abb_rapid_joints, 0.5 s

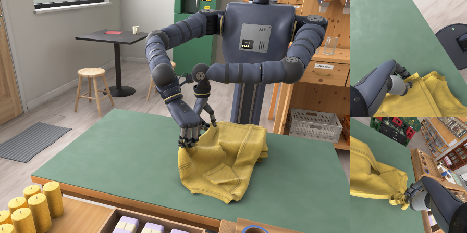R joints 79 26 -87 55 108 -54 -44, 680 -122 126, 0 -1 -100, 44 90 -1, 0, tips 17 50 120, 22 59 127, 4 54 125, -13 49 122, -27 50 109. L joints 71 -10 -92 71 72 -92 -2, 420 -93 68, -8 69 -72, -9 71 70, 0, tips 15 -43 122, 19 -57 125, 5 -57 124, -12 -53 122, -28 -55 110. Torso joints 696. Base. Camera 1445 77 583, -86 -28 -43, -32 95 3
T_ROB_R: MoveAbsJ [79.2,26.4,-86.8,55.3,107.8,-54.3,-44.4], vmax, fine, tool0;
T_ROB_R: g_MoveTo 0.0;
T_ROB_R: Set_thumb [16.8,49.8,120.3];
T_ROB_R: Set_index [22.5,58.5,126.6];
T_ROB_R: Set_middle [4.1,53.9,125.3];
T_ROB_R: Set_ring [-12.6,48.5,121.9];
T_ROB_R: Set_little [-27.1,49.8,109.2];
T_ROB_L: MoveAbsJ [71.3,-9.5,-91.8,70.6,71.6,-92.3,-1.8], vmax, fine, tool0;
T_ROB_L: g_MoveTo 0.0;
T_ROB_L: Set_thumb [14.9,-42.7,122.4];
T_ROB_L: Set_index [19.3,-57.0,124.9];
T_ROB_L: Set_middle [4.7,-57.0,124.2];
T_ROB_L: Set_ring [-12.3,-53.2,122.1];
T_ROB_L: Set_little [-27.8,-55.0,109.5];
Set_torso [696.4];
Set_base [0.0,0.0,0.0];

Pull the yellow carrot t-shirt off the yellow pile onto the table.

T_ROB_R: MoveAbsJ [79.2,26.4,-86.9,55.3,107.8,-54.3,-44.3], vmax, fine, tool0;
T_ROB_R: Set_thumb [19.3,71.9,107.1];
T_ROB_R: Set_index [19.9,34.7,115.9];
T_ROB_R: Set_middle [4.8,44.0,119.9];
T_ROB_R: Set_ring [-12.6,49.3,121.9];
T_ROB_R: Set_little [-27.0,49.8,109.2];
T_ROB_L: MoveAbsJ [70.6,-4.1,-89.3,78.2,70.7,-88.2,-0.5], vmax, fine, tool0;
T_ROB_L: Set_thumb [19.2,-71.4,106.6];
T_ROB_L: Set_index [20.0,-37.8,116.9];
T_ROB_L: Set_middle [4.6,-48.1,120.4];
T_ROB_L: Set_ring [-12.3,-51.1,122.1];
T_ROB_L: Set_little [-27.9,-53.7,109.5];
